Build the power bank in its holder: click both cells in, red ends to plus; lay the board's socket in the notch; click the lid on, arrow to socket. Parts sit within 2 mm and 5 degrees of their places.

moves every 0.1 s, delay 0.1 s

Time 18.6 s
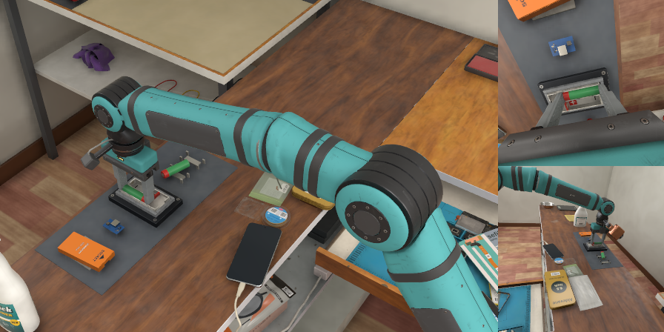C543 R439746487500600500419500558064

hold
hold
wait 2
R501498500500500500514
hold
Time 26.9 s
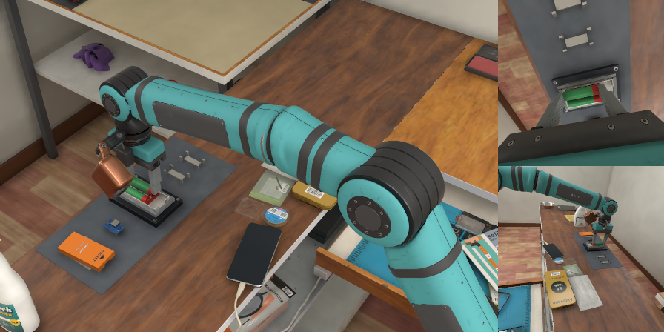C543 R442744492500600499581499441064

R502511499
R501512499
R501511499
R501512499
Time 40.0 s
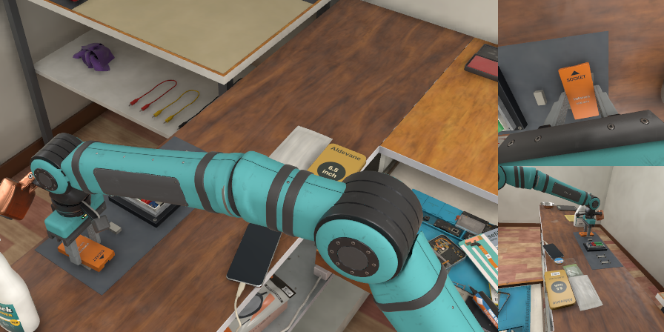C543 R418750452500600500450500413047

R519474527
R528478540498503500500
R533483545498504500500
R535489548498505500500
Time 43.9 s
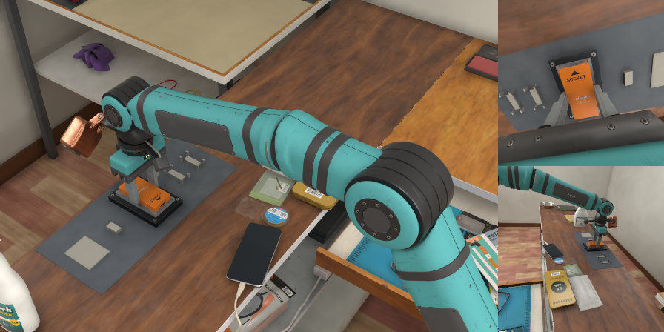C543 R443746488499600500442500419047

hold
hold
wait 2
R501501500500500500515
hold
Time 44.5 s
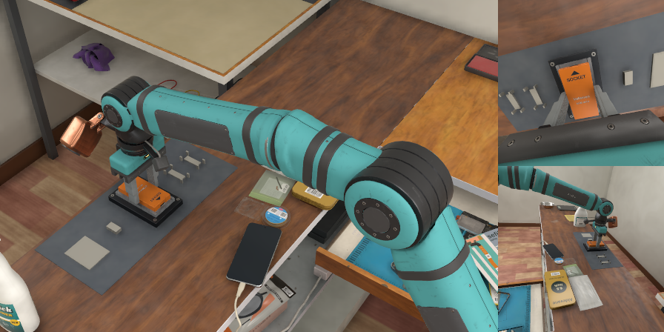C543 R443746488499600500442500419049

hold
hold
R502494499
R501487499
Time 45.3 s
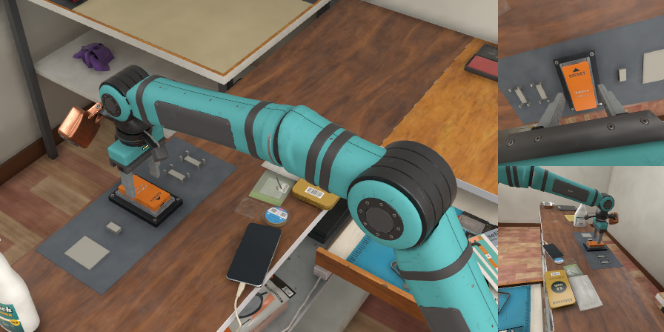C543 R444737487499600500442500419062

R515450488
R517456487
R516467488
R513478491
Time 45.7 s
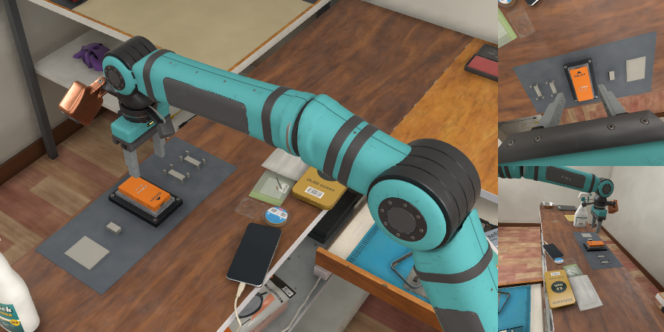C543 R449720483499600501442500419062

R509487494
R505494497
hold
hold
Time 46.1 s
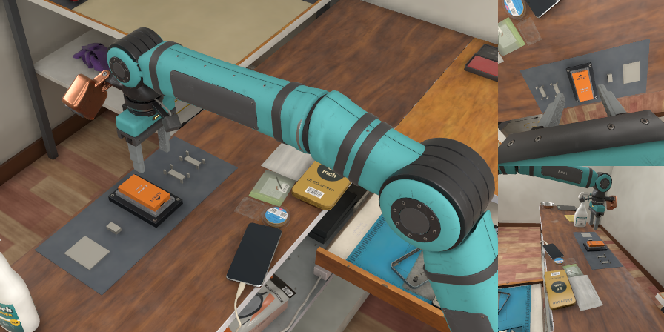C543 R451716481500600500442500419062

hold
hold
hold
hold
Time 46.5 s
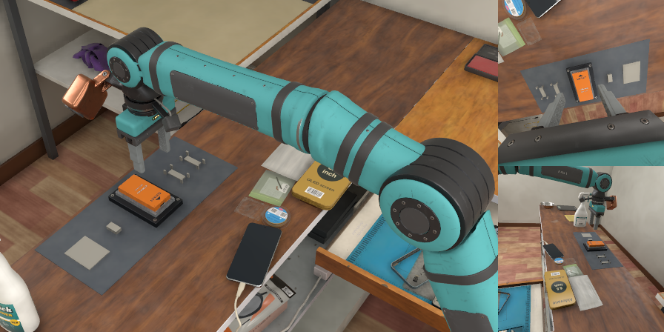C543 R451716481500600500442500419062

hold
hold
hold
hold
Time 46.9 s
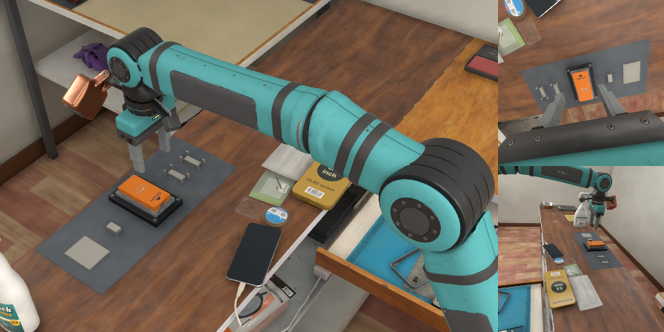C543 R451716481500600500442500419062

done
